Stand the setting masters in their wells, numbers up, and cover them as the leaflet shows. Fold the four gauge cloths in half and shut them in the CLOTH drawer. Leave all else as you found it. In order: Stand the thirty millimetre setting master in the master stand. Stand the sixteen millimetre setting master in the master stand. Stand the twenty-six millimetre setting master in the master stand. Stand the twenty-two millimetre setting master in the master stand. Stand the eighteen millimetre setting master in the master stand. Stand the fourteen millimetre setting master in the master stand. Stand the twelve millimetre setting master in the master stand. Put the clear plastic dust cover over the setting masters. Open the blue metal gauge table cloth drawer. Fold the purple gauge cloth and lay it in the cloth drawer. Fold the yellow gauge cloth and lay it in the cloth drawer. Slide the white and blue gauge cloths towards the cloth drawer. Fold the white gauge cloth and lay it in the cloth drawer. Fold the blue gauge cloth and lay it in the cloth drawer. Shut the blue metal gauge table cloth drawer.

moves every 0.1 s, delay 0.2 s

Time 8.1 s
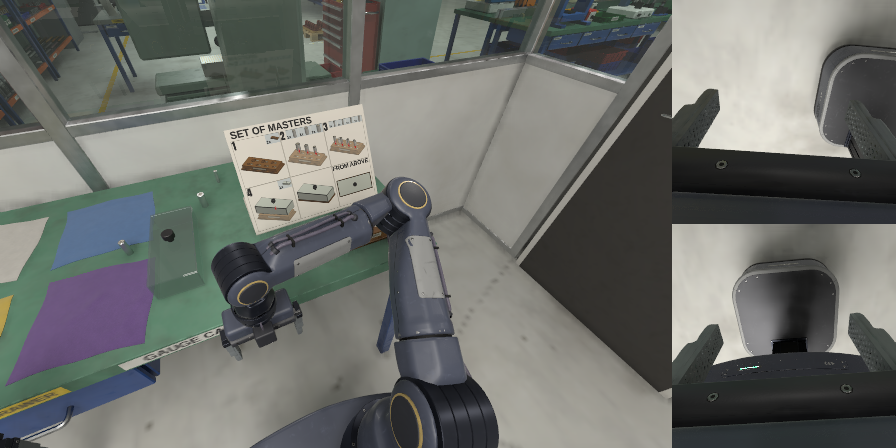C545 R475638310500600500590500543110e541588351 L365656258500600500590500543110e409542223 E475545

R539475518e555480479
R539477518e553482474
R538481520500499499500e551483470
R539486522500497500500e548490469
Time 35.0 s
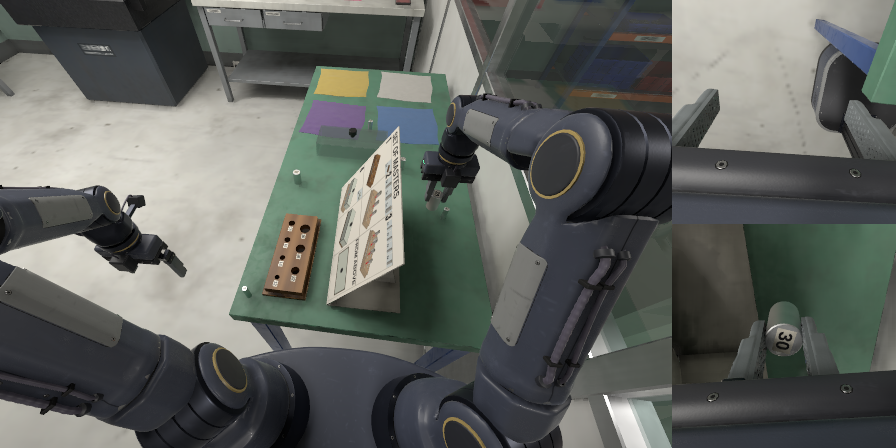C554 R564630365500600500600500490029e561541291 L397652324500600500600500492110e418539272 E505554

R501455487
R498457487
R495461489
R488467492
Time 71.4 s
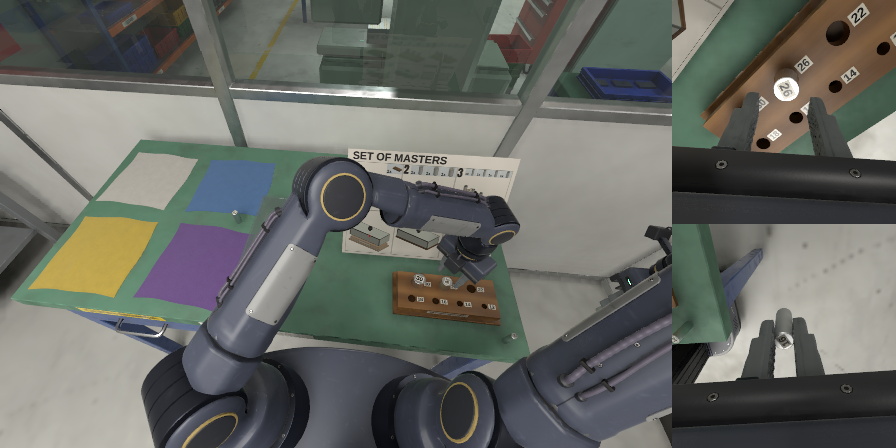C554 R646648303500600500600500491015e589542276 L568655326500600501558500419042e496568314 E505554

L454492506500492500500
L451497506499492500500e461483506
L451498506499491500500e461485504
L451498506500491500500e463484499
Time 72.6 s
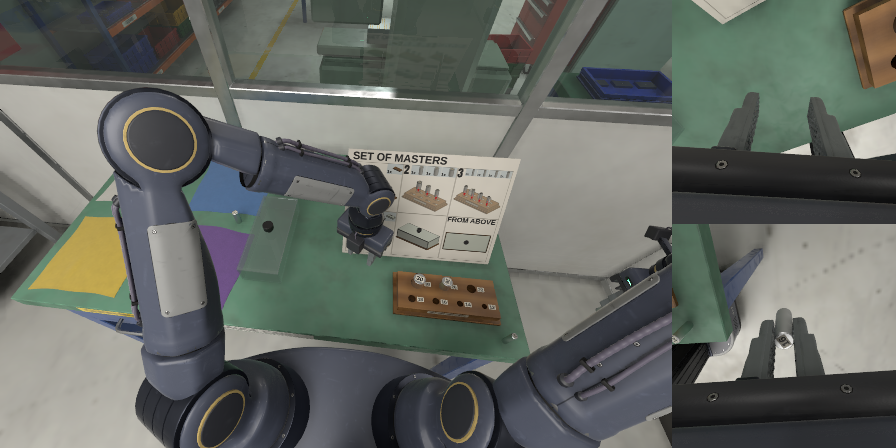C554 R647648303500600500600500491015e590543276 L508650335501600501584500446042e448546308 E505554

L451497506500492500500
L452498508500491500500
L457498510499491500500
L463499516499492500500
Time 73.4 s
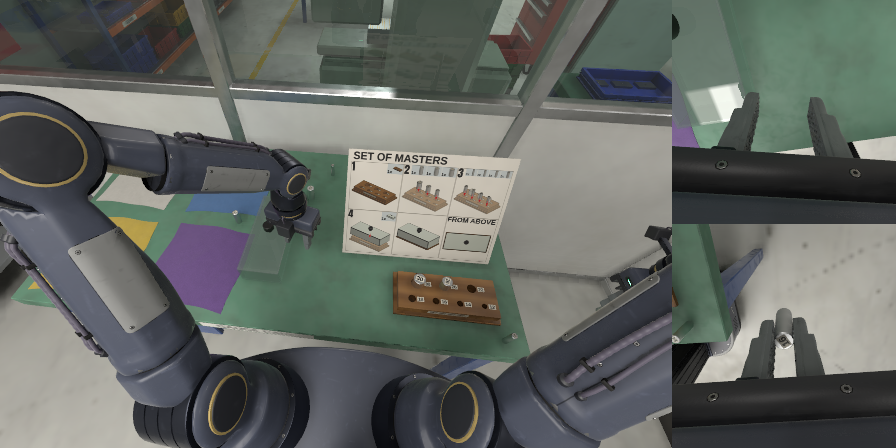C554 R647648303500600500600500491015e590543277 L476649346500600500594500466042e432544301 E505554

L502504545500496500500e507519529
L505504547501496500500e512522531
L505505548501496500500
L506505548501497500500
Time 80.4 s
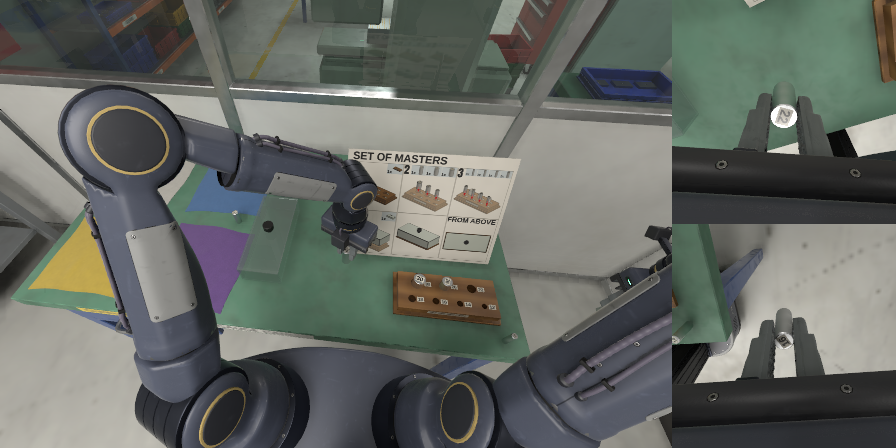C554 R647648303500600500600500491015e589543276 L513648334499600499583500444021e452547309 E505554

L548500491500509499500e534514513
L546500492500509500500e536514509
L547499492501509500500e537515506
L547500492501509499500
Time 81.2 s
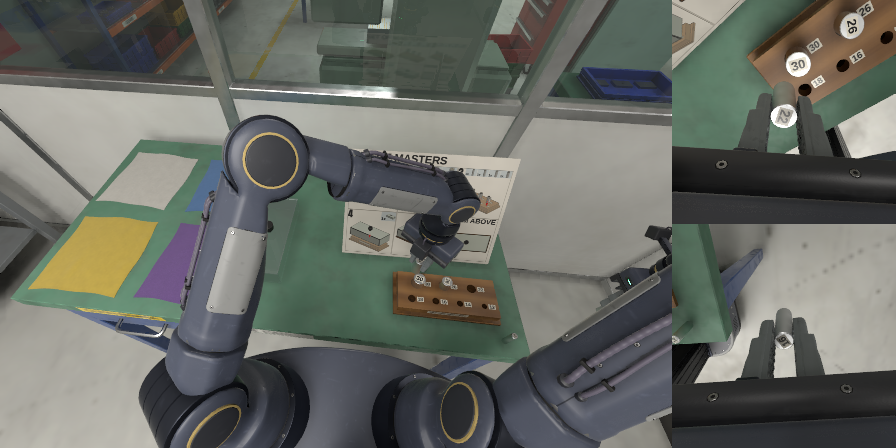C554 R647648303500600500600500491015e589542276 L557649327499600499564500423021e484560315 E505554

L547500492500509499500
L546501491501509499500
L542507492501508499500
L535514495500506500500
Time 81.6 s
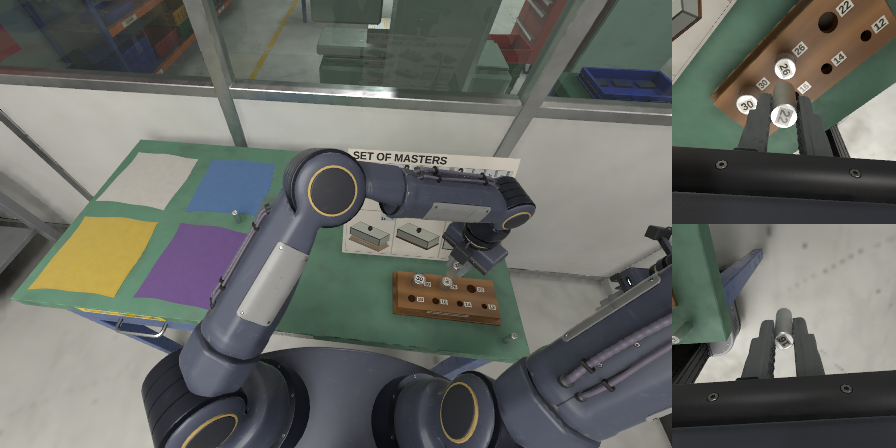C554 R647648303500600500600500491015e589542276 L578650324499600499553500415021e501570311 E505554

L525523498500504500500
L515529500
L507526501
L504519501
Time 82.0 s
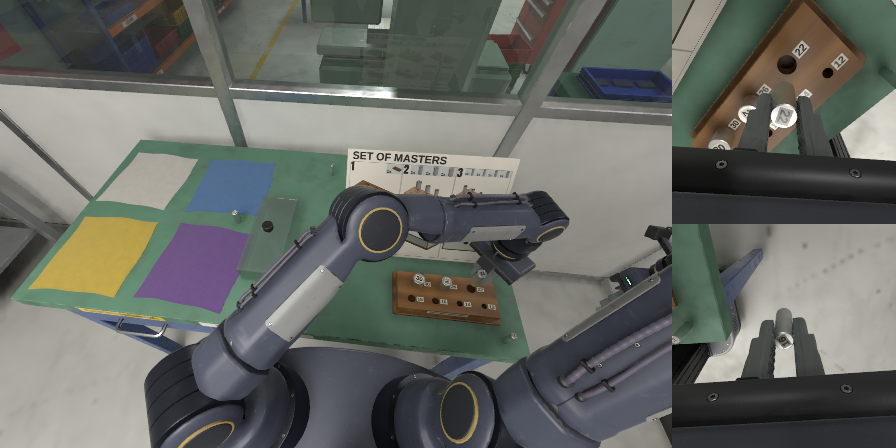C554 R646648303500600500600500491015e589542276 L587659323499600499549500413021e513582308 E505554

L501510500
hold
hold
hold
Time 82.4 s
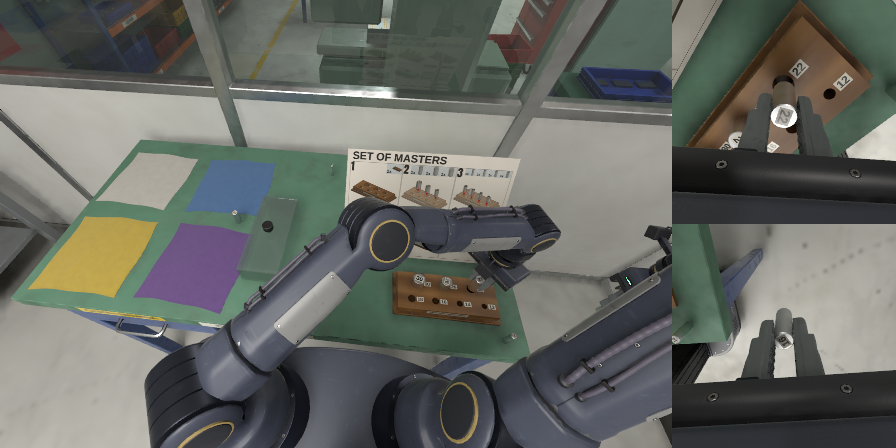C554 R646648303500600500600500491015e589542276 L589665324499600500549500413021e515586308 E505554

hold
L499499499
L500500500501500499500
L500502500501500498500
L500502500
L499503500
L499504499
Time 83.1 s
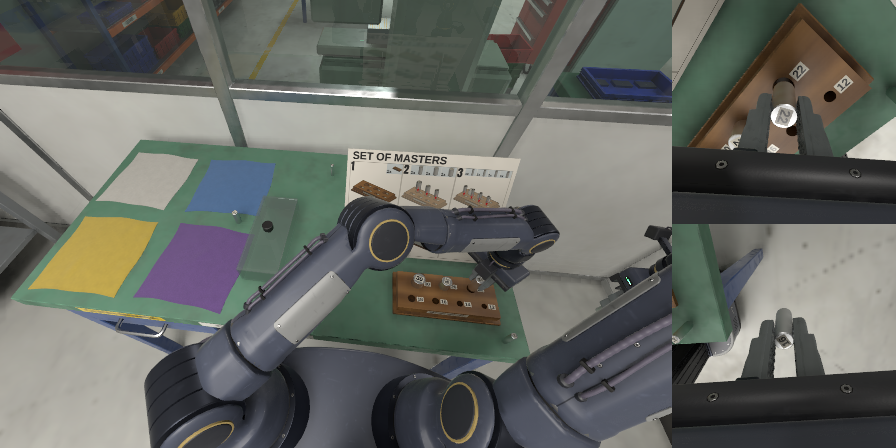C554 R646648303500600500600500491015e589542276 L589666324501600500549500413021e514586308 E505554

L498505499
L499504499
L499504499
L499504499
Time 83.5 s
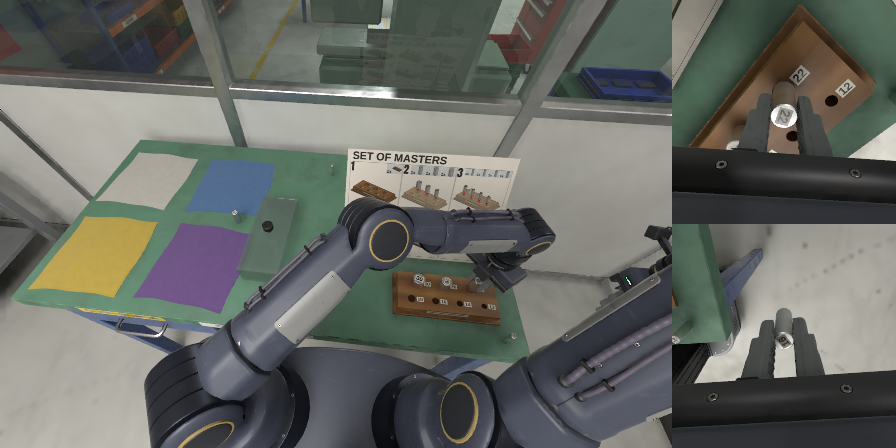C554 R646648303500600500600500491015e589542276 L589668324501600500549500413021e515587308 E505554

L499505499e500506503
L499505499
L499504499
L499504499
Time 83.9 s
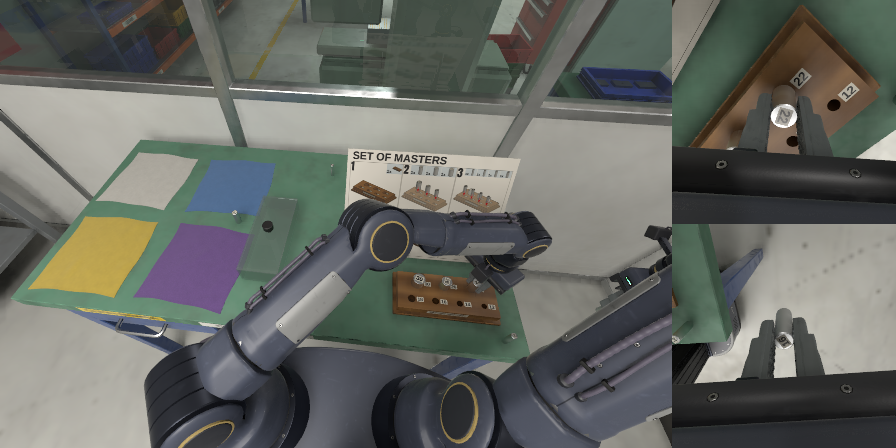C554 R646648303500600500600500491015e589543276 L589671324501600500549500413021e515589309 E505554

L499503499
L499502499
L499501499
L499502499
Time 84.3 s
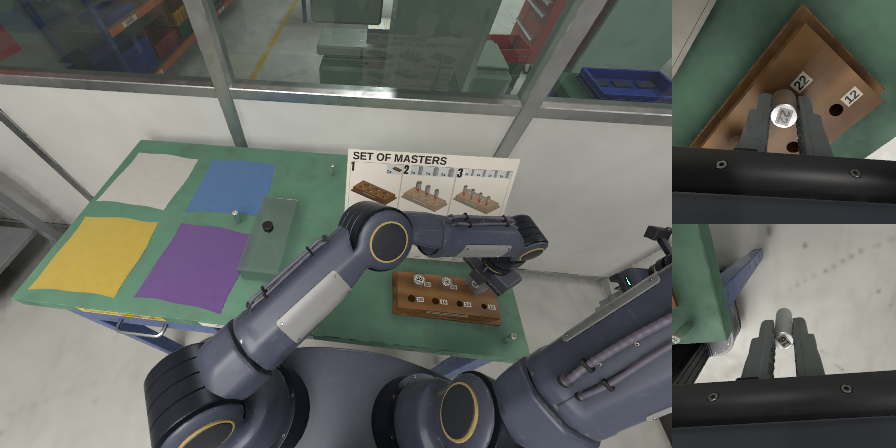C554 R646648303500600500600500491015e589543276 L589673324501600500549500413021e515590310 E505554

L499503499
L499499499
hold
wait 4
L499499499500500500519
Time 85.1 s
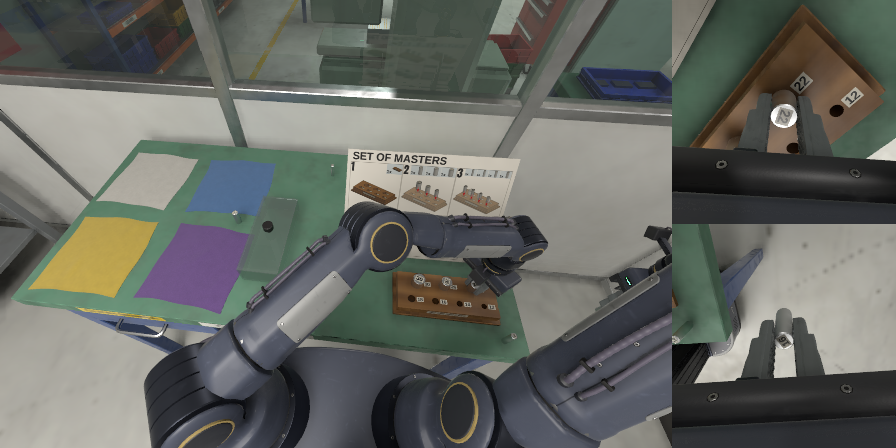C554 R646648303500600500600500491015e589543276 L589673324501600500549500413021e515590309 E505554

hold
hold
hold
hold
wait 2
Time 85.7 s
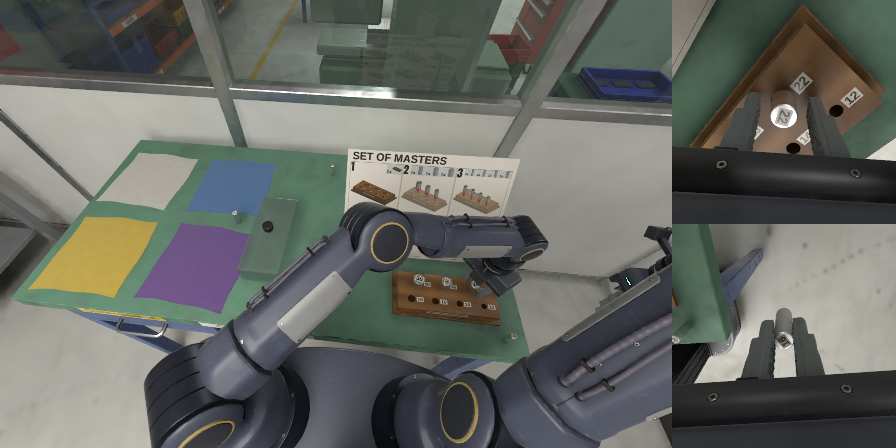C554 R646648303500600500600500491015e589543276 L589673324501600500549500413040e515590309 E505554

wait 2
L499488499
L498475499
L497463499500499500500
L494459499
L486462500500498500500
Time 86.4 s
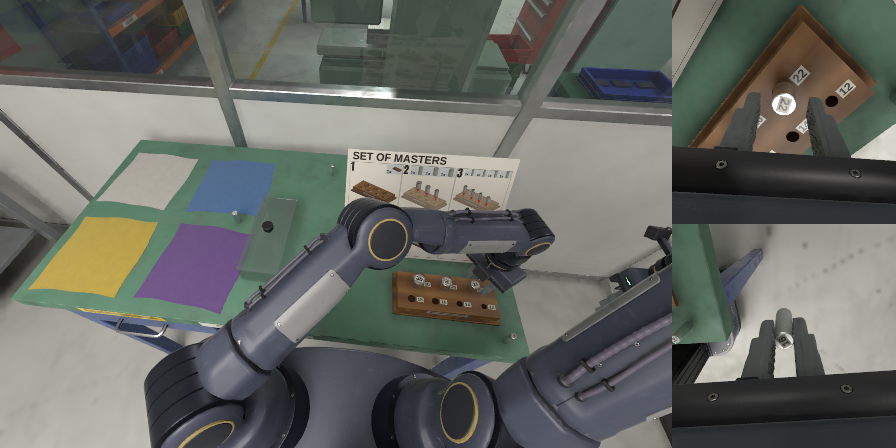C554 R646648303500600500600500491015e589543276 L589661324501600500550500413040e514585309 E505554

L475472501500496500500
L463482503500493500500
L455491503500491500500
L451496503500491501500e461475513
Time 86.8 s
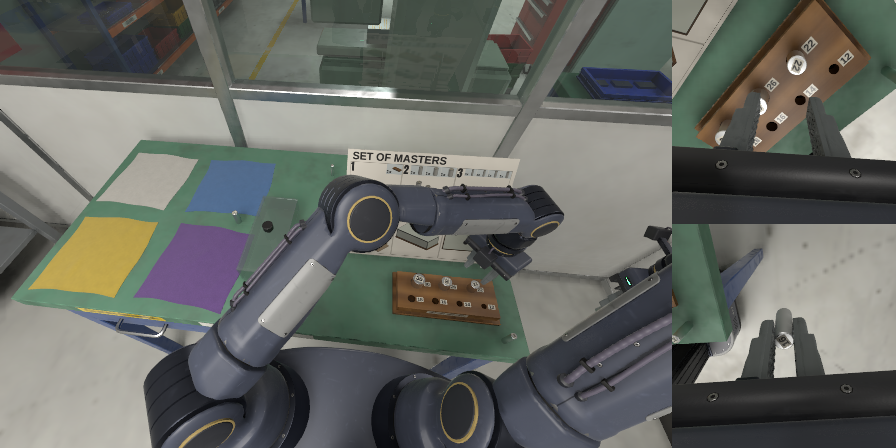C554 R646648303500600500600500491015e589543276 L579651325501600501555500416040e504572311 E505554

L450497503500491501500
L451497503499491500500
L450496503499491500500
L449497503500491500500
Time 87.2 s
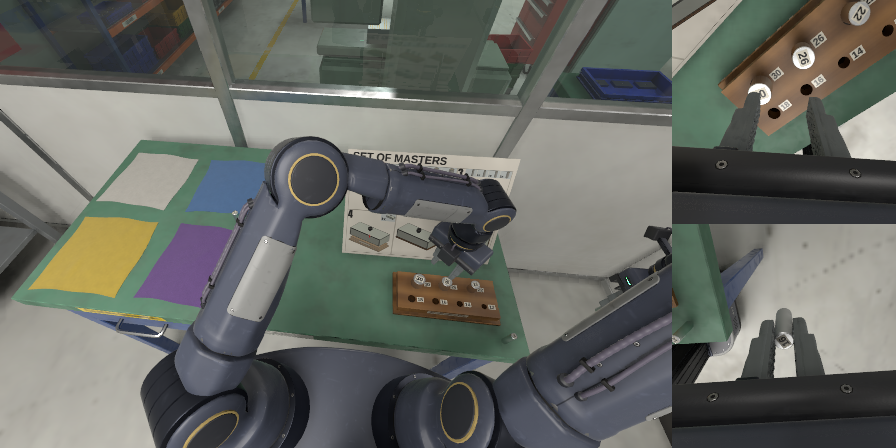C554 R647648303500600500600500491015e589543276 L559650326501600500566500425040e486561315 E505554

L451497502500491500500
L450497503500491501500
L450497503500492501500
L450497503500491500500
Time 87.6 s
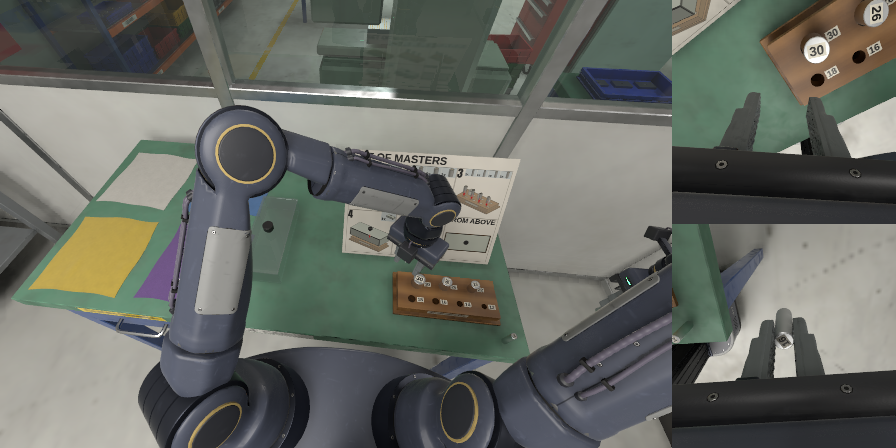C554 R647648303500600500600500491015e589543277 L535649328500600501576500435040e470552313 E505554

L450496503499491500500
L449496503499491500500e462490490
L450497503500491500500
L450497503500491501500
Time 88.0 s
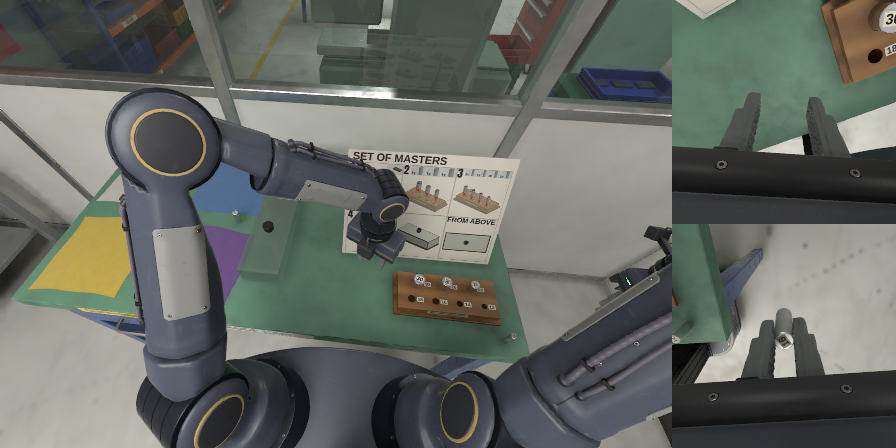C554 R647648303500600500600500491015e590543277 L513648330501600500584499446040e453546308 E505554

L450497503500491501500
L450497504500491500500
L451498505500492500500
L453498509500492500500
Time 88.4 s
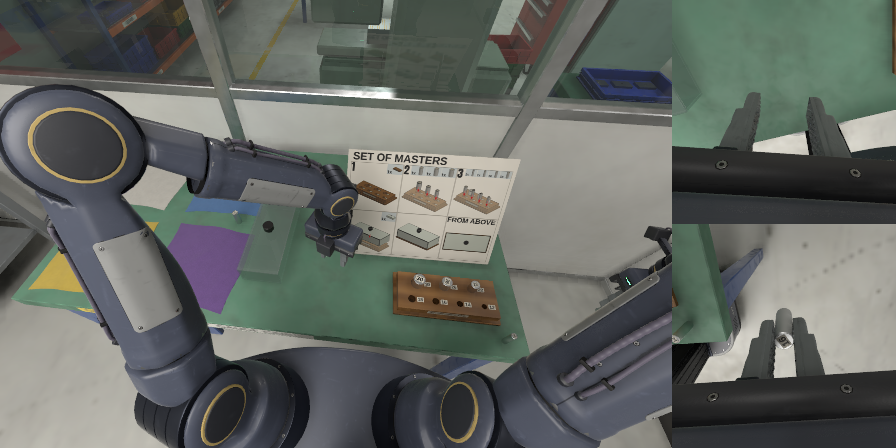C554 R647648303500600500600500491015e590543277 L492647332501600500591499458040e439542300 E505554

L455498513500491500500
L456499518500492501500
L458500523500493501500
L462501528500493500500
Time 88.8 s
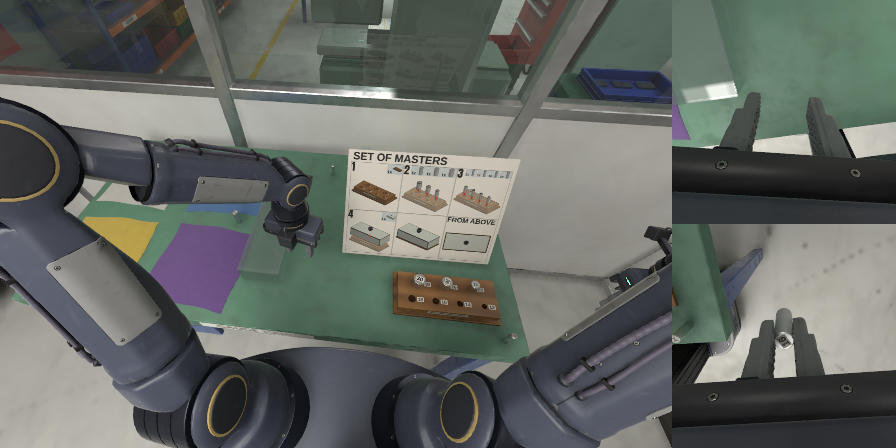C554 R647648303500600500600500491015e590543277 L475646337501600500595500468040e430540293 E505554

L463501530500493500500
L463502531500493501500
L463502532500493501500
L463501533500493500500
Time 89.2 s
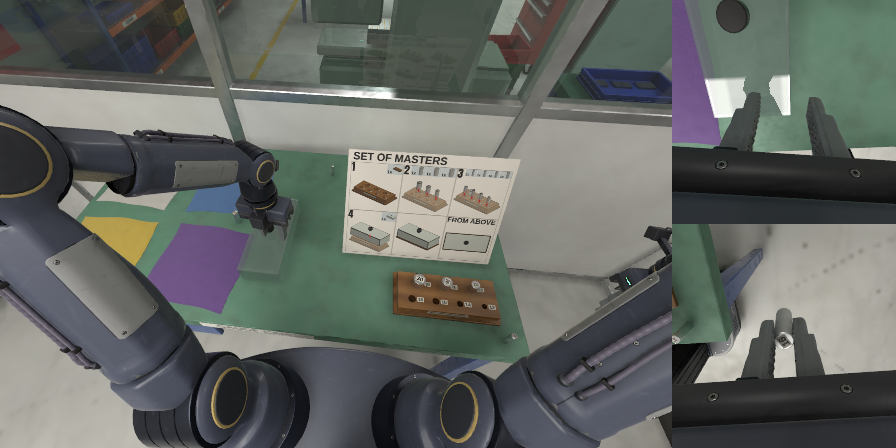C554 R647648303500600500600500491015e590543277 L459647350500600500598500478040e426543295 E505554

L462501533501493500500e489513514
L464501532501493500500
L463501533500493500500
L463502533500493500500
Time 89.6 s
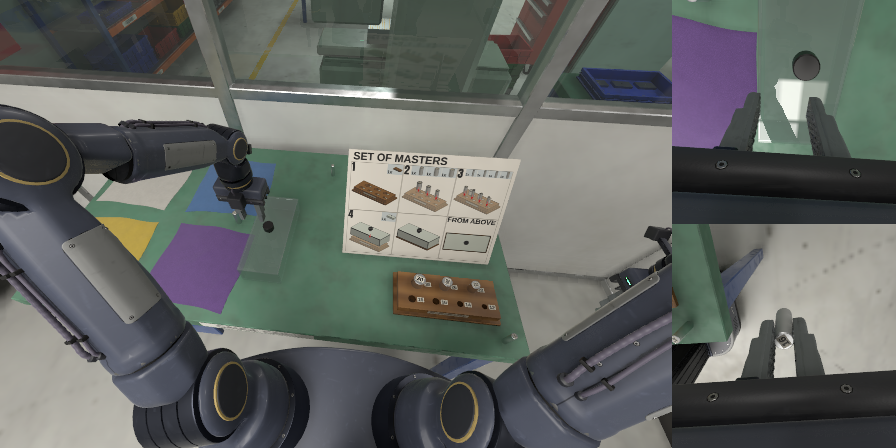C554 R647648303500600500600500491015e590543277 L441648366501600500600499490040e422548301 E505554

L464504531501494501500
L470512526501495501500
L476520521501496500500
L485529514
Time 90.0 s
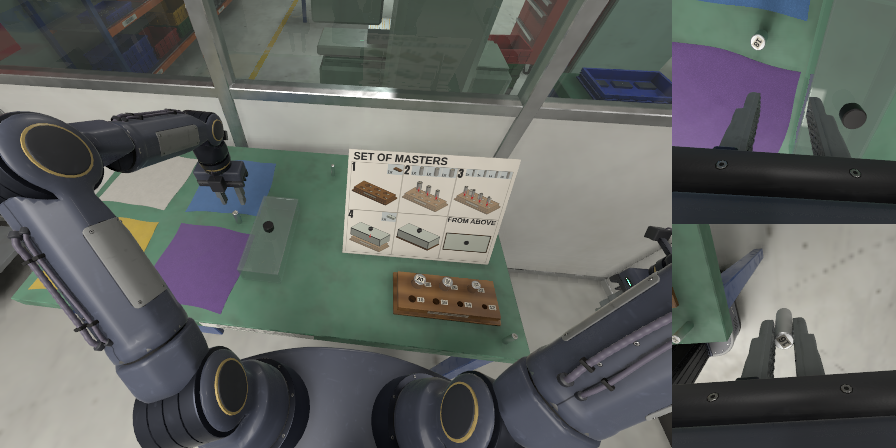C554 R647648303500600500600500491015e590543277 L427652379500600500600500499040e419556309 E505554

L492532509500499500500
L495529505
L497521503
L498510501
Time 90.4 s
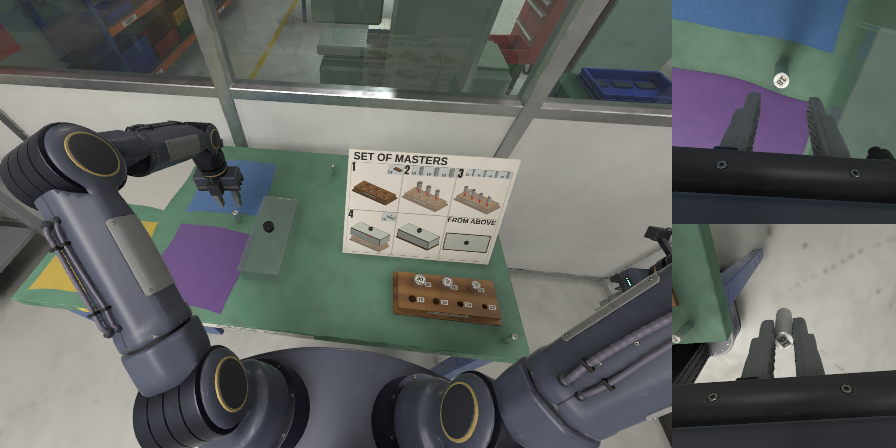C554 R647648302500600500600500491015e590543276 L424664383501600499600499500040e418564316 E505554

hold
hold
hold
L500503499
L500507499
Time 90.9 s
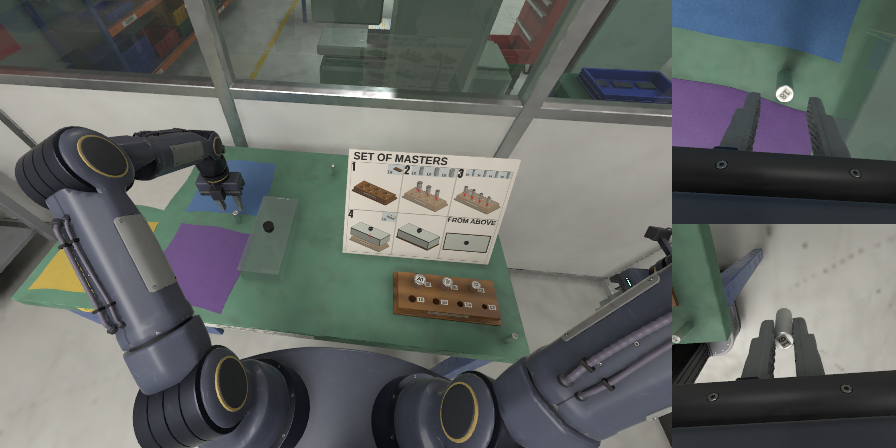C554 R647648302500600500600500491015e590543276 L423666383500600500600500500040e417565317 E505554

L500511499
L500513499501500501500
L500515500
L500514500
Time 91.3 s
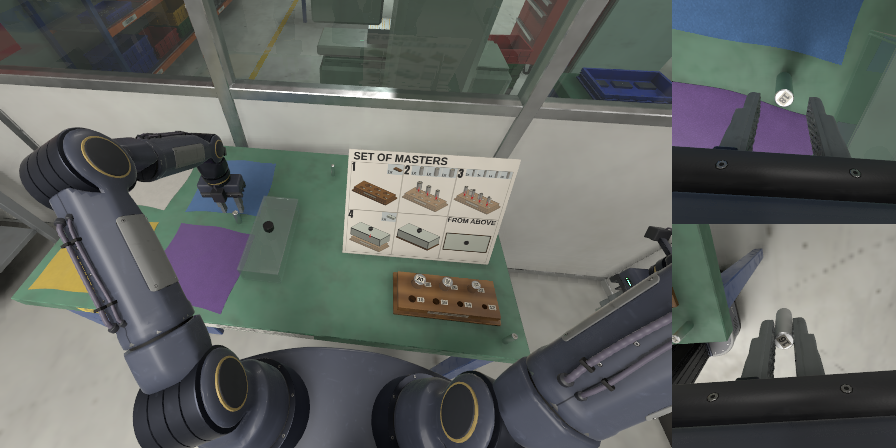C554 R647648302500600500600500491015e590543276 L424670383500600500600500500040e418567319 E505554

L500511500
L500507499
hold
hold
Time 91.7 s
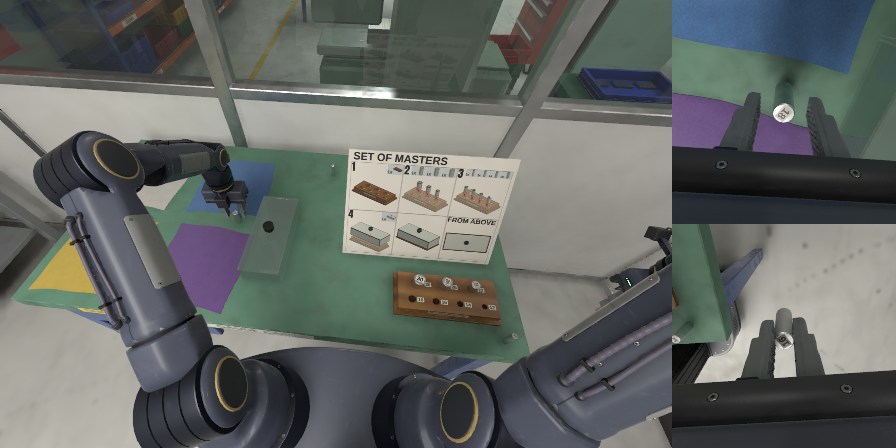C554 R647648302500600500600500491015e590543276 L424676384500600500600500500040e418570321 E505554

hold
L500500499500500500468
hold
hold
hold
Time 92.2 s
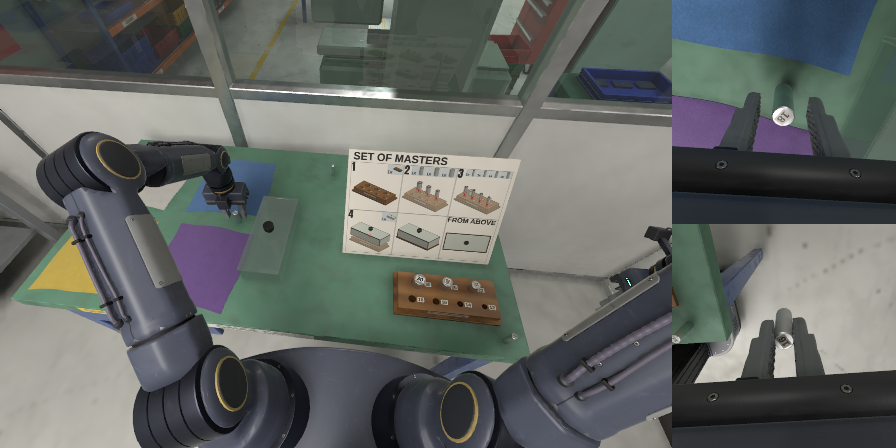C554 R647648302500600500600500491015e590543276 L424676384500600500600500500040e418570321 E505554

hold
hold
L500499499
hold
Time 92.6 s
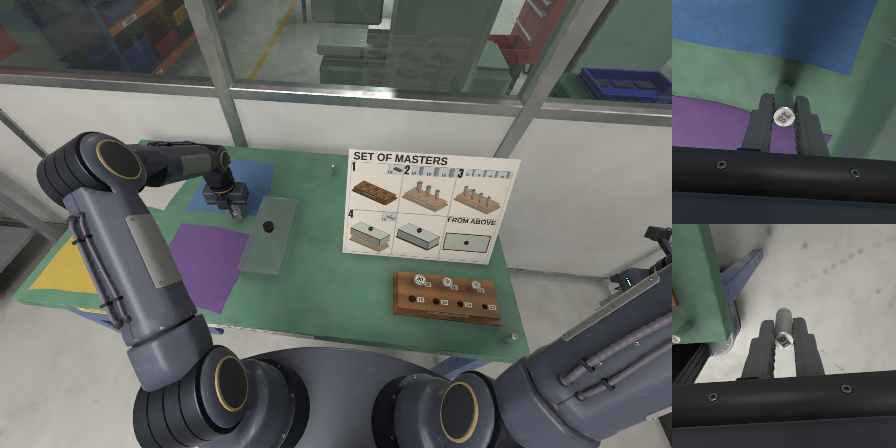C554 R647648302500600500600500491015e590543276 L424676384499600500600501500017e418570321 E505554

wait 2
L500487499
L499474498
L499461497
L500455496500501499500
